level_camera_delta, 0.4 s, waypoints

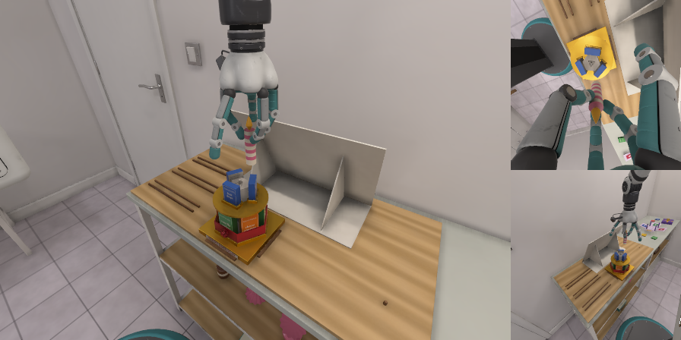R -14 193 419, 0 100 0, 93 -1 -37, 15, tips 0 -17 146, 89 -29 145, 9 12 146, -8 11 146, -89 -29 145. Base. Camera 497, -1 55 83, 100 2 0

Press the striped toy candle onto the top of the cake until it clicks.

R470544522500500501486t500523485i500500500m488484487r512483487l500500500 B500500500
